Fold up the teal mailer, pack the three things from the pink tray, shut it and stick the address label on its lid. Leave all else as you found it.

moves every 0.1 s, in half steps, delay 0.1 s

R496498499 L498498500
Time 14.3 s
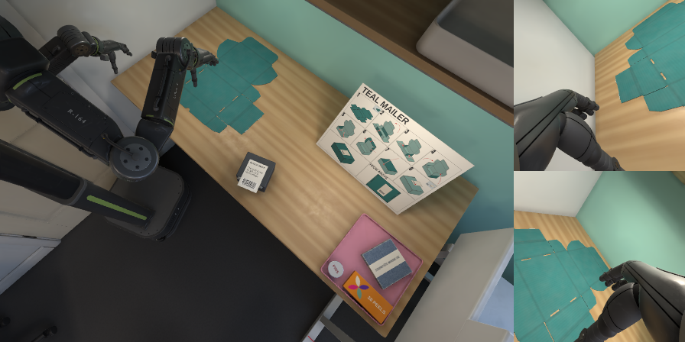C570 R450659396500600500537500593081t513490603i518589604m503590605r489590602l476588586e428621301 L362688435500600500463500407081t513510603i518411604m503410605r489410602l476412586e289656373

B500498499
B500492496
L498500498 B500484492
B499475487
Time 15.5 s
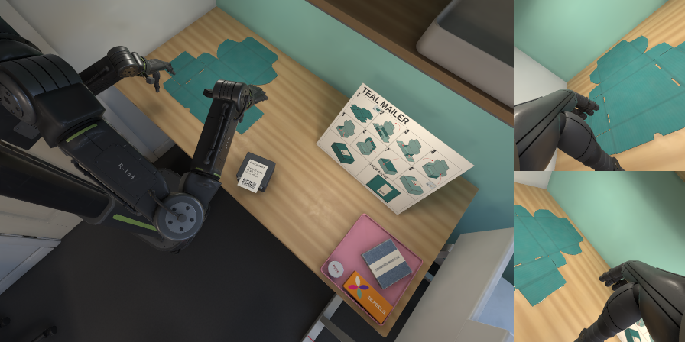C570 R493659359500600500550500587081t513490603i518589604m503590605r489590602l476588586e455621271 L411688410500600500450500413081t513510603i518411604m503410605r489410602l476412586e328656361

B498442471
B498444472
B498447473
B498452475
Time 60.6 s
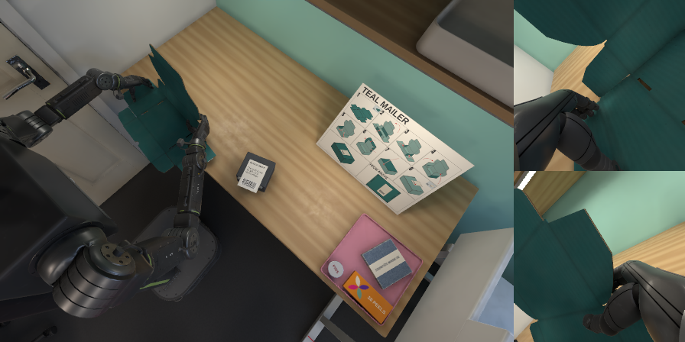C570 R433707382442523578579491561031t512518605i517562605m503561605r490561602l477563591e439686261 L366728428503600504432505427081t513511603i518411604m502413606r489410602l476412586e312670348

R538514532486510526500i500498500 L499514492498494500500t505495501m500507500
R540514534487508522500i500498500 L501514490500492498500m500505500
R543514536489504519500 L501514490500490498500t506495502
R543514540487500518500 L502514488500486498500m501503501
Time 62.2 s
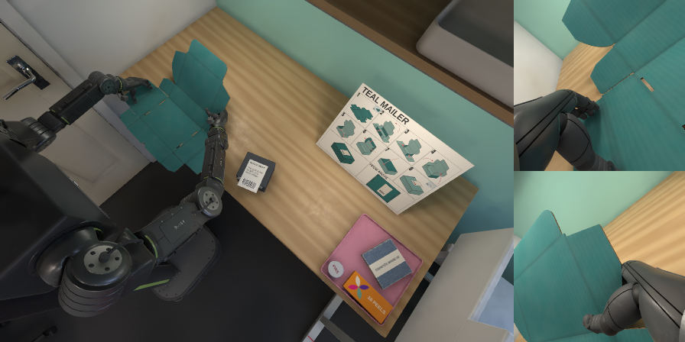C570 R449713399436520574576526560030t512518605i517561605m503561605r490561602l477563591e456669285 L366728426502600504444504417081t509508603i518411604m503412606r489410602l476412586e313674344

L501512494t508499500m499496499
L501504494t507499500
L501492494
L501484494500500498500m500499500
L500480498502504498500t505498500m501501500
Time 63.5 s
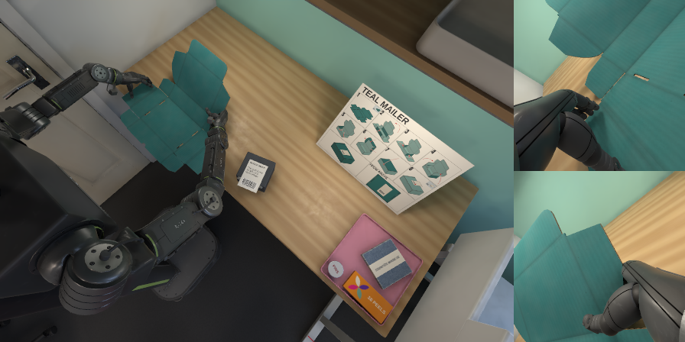C570 R449713399436520574576526560030t512518605i518560605m503561605r490561602l477563591e457669285 L364727431503600502418504443081t513511603i518411604m503410605r489410602l476412586e311666352

L500518500
R499498496t500503500i500498500m500498500r500498500l500497500 L500524498500504500500
R493490489502500498500t500505499i499498500m500499500r500494500l500494500 L500522498
R484482482503500494500t501512497i499495499m500497499r500494500
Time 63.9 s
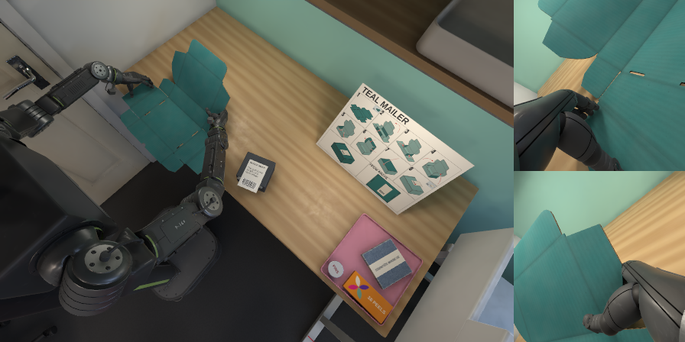C570 R449713399435520574576526560028t513519605i518559605m503560605r490560602l477562591e457669285 L365728432504600503414505449081t513513602i518411604m503410605r489410602l476412586e314666355

R474472472507498491500t502517495i499492498m500496499
R465464465510496487500t502516495i500492498m500496499 Lt499496501m500500501
R459464458515494482500t499493502i500502501m500500501r500502500l500502500
R454468455517494478500m500501501r500503500
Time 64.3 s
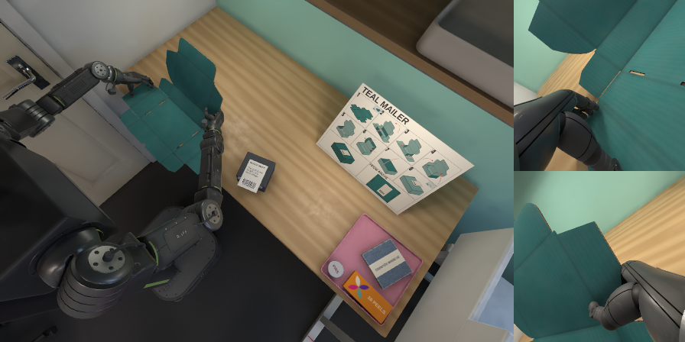C570 R445708394436520574576519561006t514536600i517553604m503556604r490555602l477557591e456674278 L365728432504600503414504449081t513513602i518411604m503411604r489410602l476412586e315666355

R450476455522494475500i500505502 Lt499495502
R446486454524494471500i500502500 Lt499495502
R446494454525494467500 Lt499494502m500500501
R446500454523494463500
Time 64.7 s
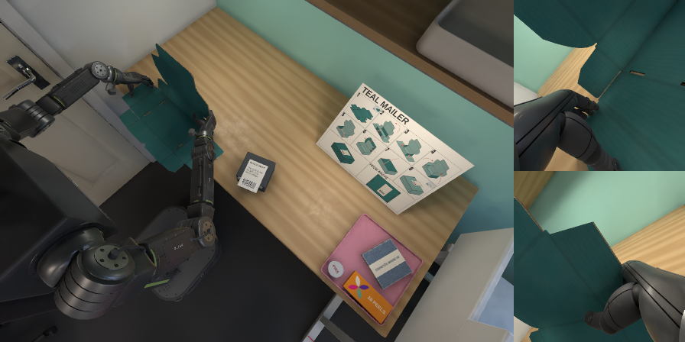C570 R437704386436521574576501565024t512522604i517559606m503558606r490558602l477559591e451681268 L365728432504600503414505449081t513513602i518411604m503411605r489410602l476412586e315666355

R450508457521496463500i500499500 Lt499493502
R455512463519498466500i500498500r500499500 L497520495t499492502
R467512475512498475500m500498499r500498500 Lm500500501
Lt499491502
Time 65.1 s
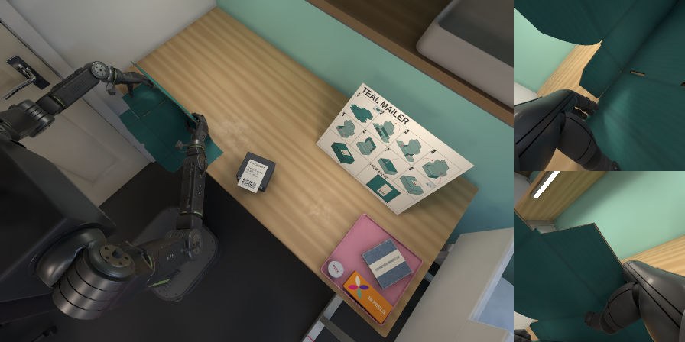C570 R430705379440525576572478565024t512522604i517558605m503559606r490560602l477559591e442686260 L364728432503600503414504449081t512513602i518411604m504410605r489410602l476412586e315666355

R490506497
R496504501500500500500m500498499r500497499 Lt500491503
Lt500490503m499501501
Rr500497499
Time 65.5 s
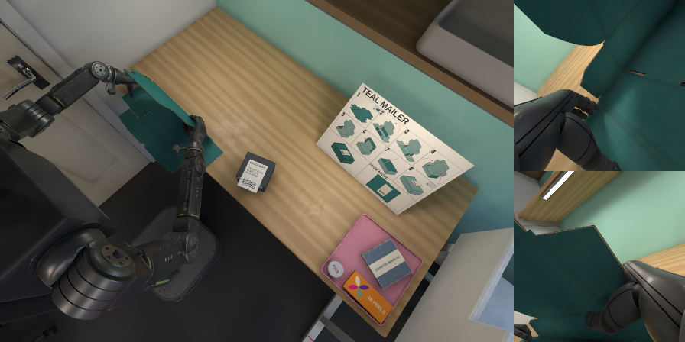C570 R429706378440527576571474565024t512522604i517558605m503558605r490559602l477559591e439687258 L364728432503600502414504449081t512512603i518411604m504410605r489410602l476412586e315666355

R491506493503500496500t500498500i500501500m500499500r500498499l500502500
R479508477506500489500m500501500 Lt500490503
R465514463509500479500t500495500i500505500m500504500r500503500l500505500
R458522456512498471500m500505500 Lt500489503
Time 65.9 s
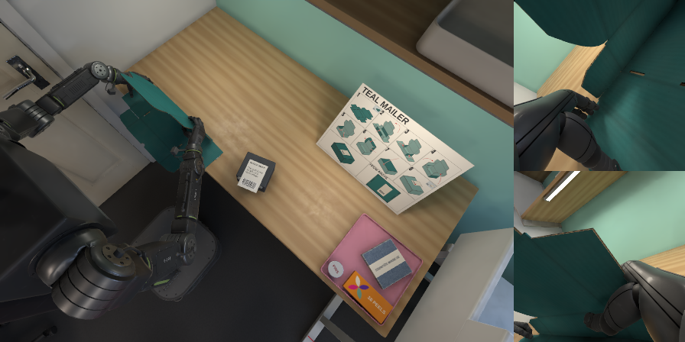C570 R427706376441527576570470565026t512520604i518558605m503559605r490560602l477561591e437688257 L364728432503600503414504449081t512512603i518411604m504409605r489410602l476412586e315666355

R458528456512494469500t501496500i500504500m500505500r500503500l500504500 Lm499502501
R463536461513490467500t501495500i500504500m500506500r500503499l500504500
R468538467512490469500m500504500e474504482 Lt501489503
R474540472510492471500m500501500e473502488
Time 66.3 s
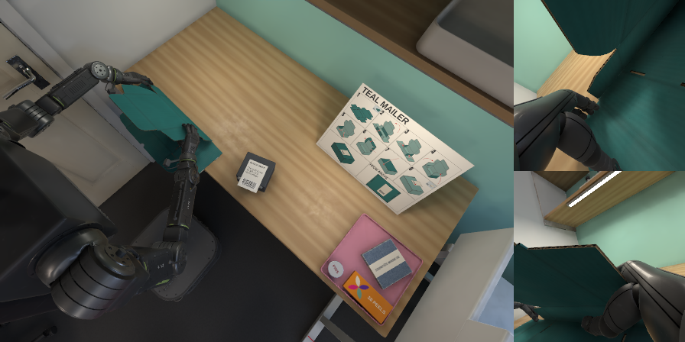C570 R421711369444532577561454564038t513515604i518564605m503566605r490568602l477566592e431689251 L364728431503600502414504449081t512512603i518411604m504409605r489410602l476412586e315666355

R477538479508494473500t500499500r500497499e471502494 Lm498503501
R480534483507498477500r499496500e474500496 Lt501488503
R485526490504498482500r499495500e480500497
R491518495501500490500r499493500e488500498
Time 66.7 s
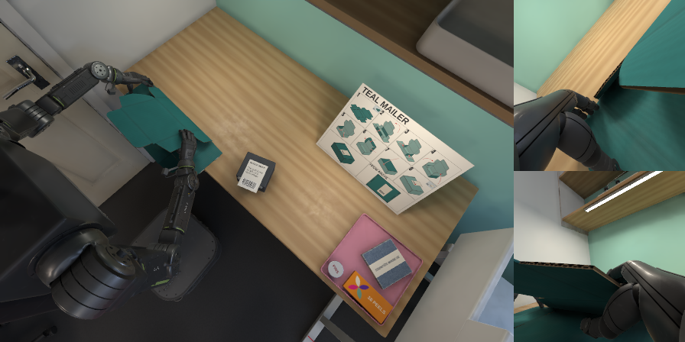C570 R417716365447536577551441563041t513513604i518565605m503567605r489571602l477567591e426689250 L364728431503600502414504449081t512512603i518411604m504409605r489410602l476412586e315666355

Rm500497500r500491500 Lt502488503m498504501
Rm500496500r500489499
Rm500495500r500488499
R498506502r500486499 Lt503487504
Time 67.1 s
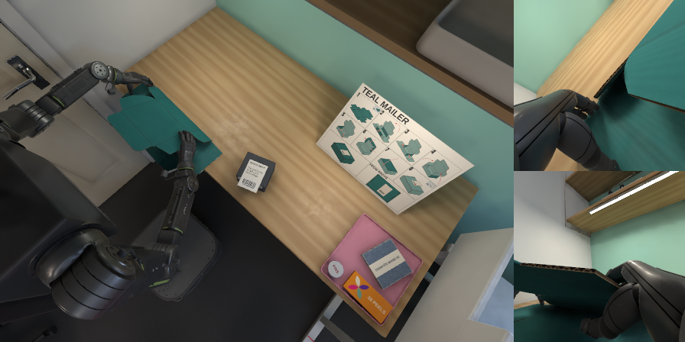C570 R417718365448537577549439562042t513513604i518565605m503569606r490572602l477567591e425689249 L364728431503600502414504449081t512512603i518411604m503409605r489410602l476412586e315666355

Rt499501500m500494499r500485499 Lm498505501
Rr500485498
Rm500494499r500484498 Lt503486504
Rr500483498
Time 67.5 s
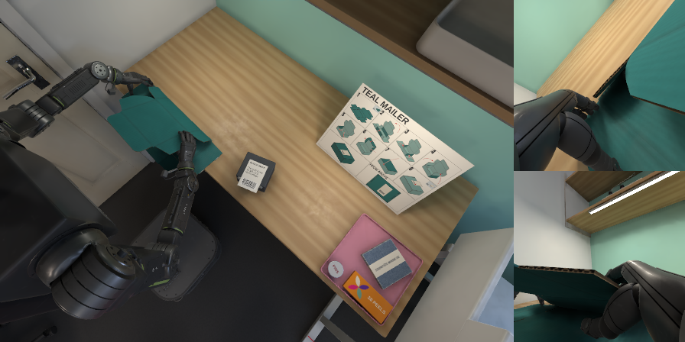C570 R417718365448536578549438562040t512513604i518565605m504567606r490571602l477567591e425689249 L364728431503600503414504449081t512511603i518411604m503409605r489410602l476412586e315666355

Rt500500501m500494499
Rr500483497
Rt501500501r500482497 Lm498506501
Rt501501500 Lt504487503
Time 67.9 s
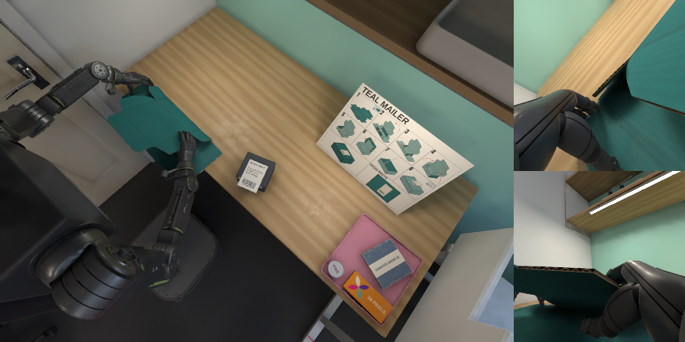C570 R417718365449536578549438562040t512513605i518565605m504565606r490569602l477567591e425689250 L364728431503600503414504449081t512511603i518411604m503409605r489410602l476412586e315666355

Rr500482496
Rm500496498r500481496 Lt504486503m499506501
hold
Rr500481496
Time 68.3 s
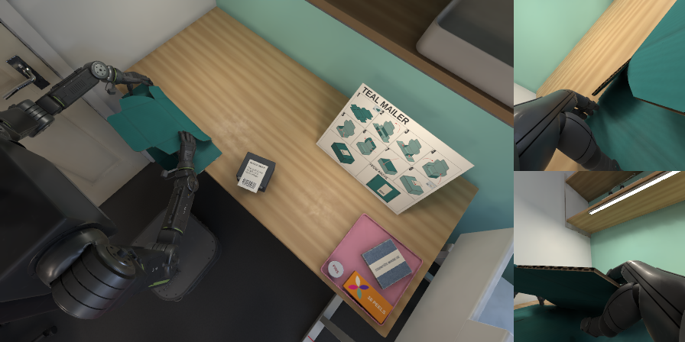C570 R417717365448536578549438561039t513513605i518565605m504564605r489568602l477567591e425689250 L364728431503600502414504449081t512512603i518411604m503410605r489410602l476412586e315666355

Lt504485504
Rm499498500r501481495
Rt500500499r501481495
Rm500499500r501480495
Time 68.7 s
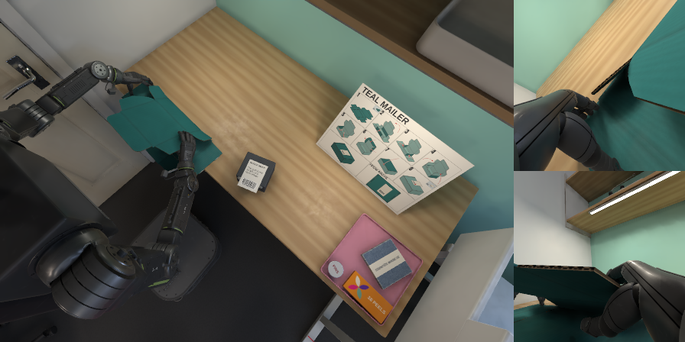C570 R417717365448536578549438561038t513514605i518565605m503564604r489567602l477567591e425689250 L364728432503600502414504449081t513511603i518411604m503410605r489410602l476412586e315666355

Rm500499500 Lm499506502
hold
Rm500500501 Lt504485504
Rm500501500 Lm499507501
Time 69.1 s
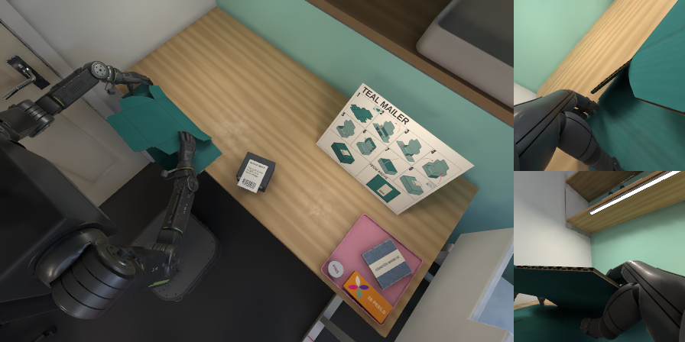C570 R417717365448536578549438562039t513513604i518565605m503563605r489567602l477567591e425689250 L364728431503600502414504449081t513511603i518411604m503410605r489410602l476412586e315666355

R498504502495500503500m500501500r501480495
R501492504492500513500
R505478509491500523500t500500501m500501500
R514464518487504533500
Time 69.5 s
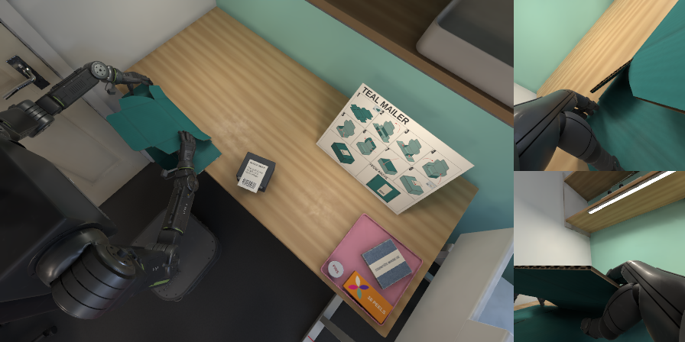C570 R417716365447536577551440562039t513513604i518565605m503564605r490563602l477567591e425689249 L364728431503600503414504449081t513510603i518411604m503410605r489410602l476412586e315666355

R522458527487508539500r500486496
R530456532486512542500r500490497
R535458537484512544500r500493498 Lt504486503
R539464540482510544500r500496498 Lt504487503
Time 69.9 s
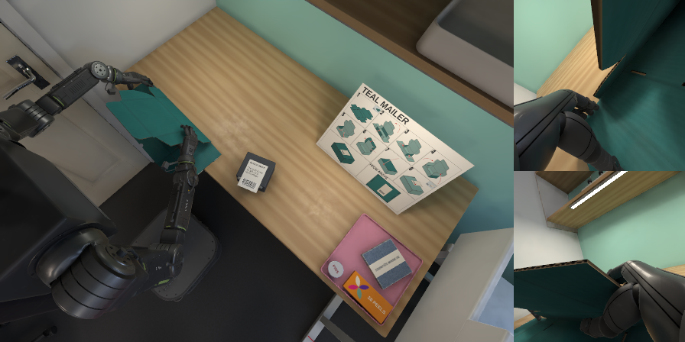C570 R420710369444530577564456563040t512513605i518565605m503565605r490553600l477567591e428689249 L364728431503600503414504449081t513510603i518411604m503410605r489410602l476412586e315666355

R541468540482508542500r500498499
R541476540482506540500r500501500
R539482538483506536500r500504501
R536490533484504530500r500509502
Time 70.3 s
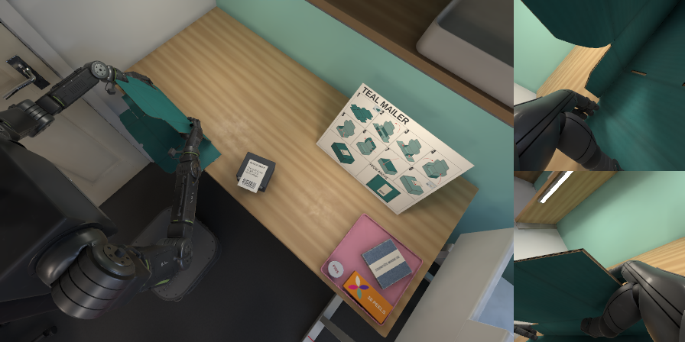C570 R427704375441523577575480563040t512513605i518565605m503565605r490552599l477567591e435689253 L364728432503600502414504449081t513511603i518411604m503411605r489410602l476412586e315666355

R530494530485504524500 Lm500505502
R527498526487504518500r500510502
R525500526490504517500
R525502526490502515500
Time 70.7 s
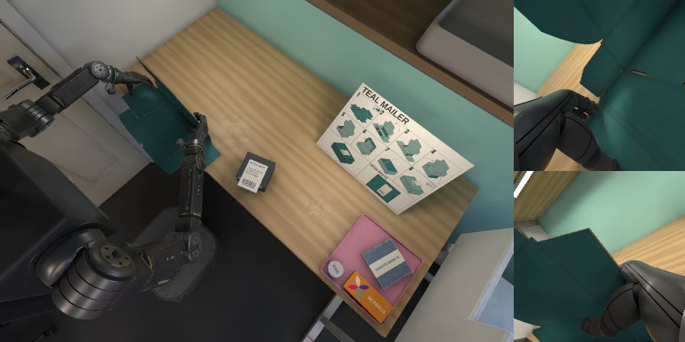C570 R432703380439521577578495563040t513513605i518565605m503565605r490563602l477567591e441687258 L364728432503600503414504449081t513511603i518411604m504411606r489410602l476412586e315666355

R524504528488502514500
R523506523488504512500 Lm499505501
R519506521490504511500 Lt503486504
R512504514
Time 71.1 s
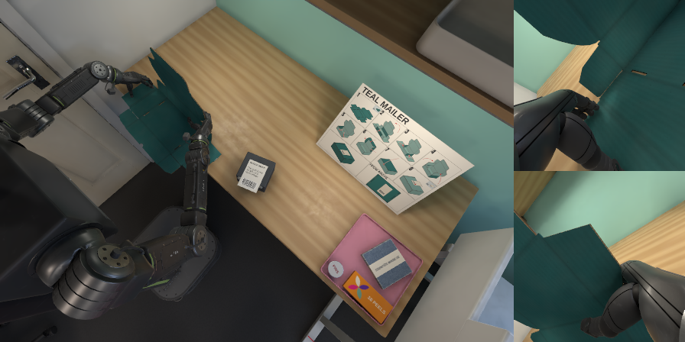C570 R436704384439521577579506561040t513513605i518565605m503565605r490565602l477567591e446685262 L364728432503600503414504449081t513511603i518411604m504411606r489410602l476412586e315666355

hold
Lm499504501
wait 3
Lm499504501
R500502502
R499504504
hold
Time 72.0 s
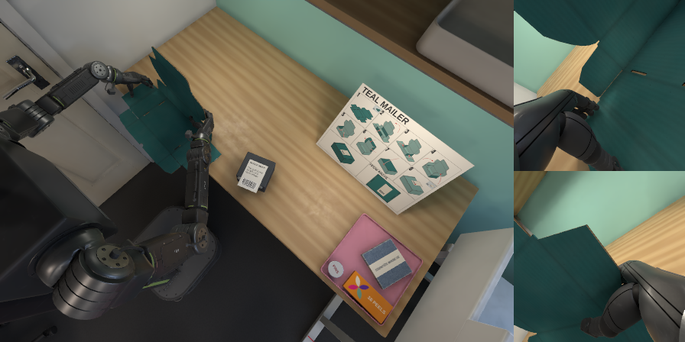C570 R437704385439521577579508561040t513513605i518565605m503565605r490565602l477567591e447684264 L364728432504600503414504449081t513511603i518411604m503411605r489410602l476412586e315666355

Lt503486503m499503501
hold
hold
hold
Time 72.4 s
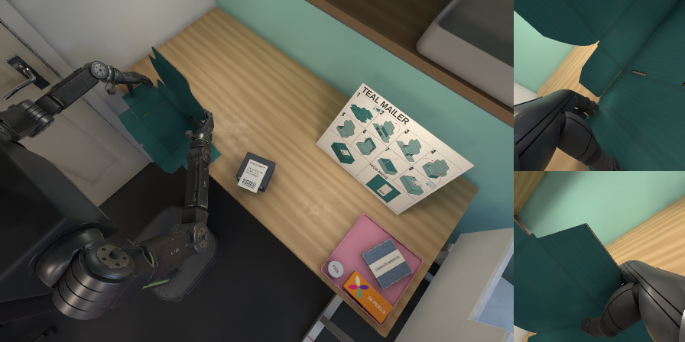C570 R437704385439521577579508561040t513513605i518565605m503565605r490565602l477567591e446684264 L364728432503600502414504449081t513511603i518411604m503411605r489410602l476412586e315666355

R514500488503502494500t500502500i500499500r500499500l500499500 L495498493t501489503i500503501m500505500r500503500l500502501
R528502474506504487500t500503500i500497500m500498501r500497500l500497500 L494478487500500498500t500490503i500502501m500502500r500504500l500503502
R539502465507504477500t500505499i500498500m500499500 L495464481500502498500t500485504i500506502m500503501r500504500
R545500464510502471500t501511498i500495499m500497500 L499458476500506498500t500501500i500502501m500501500
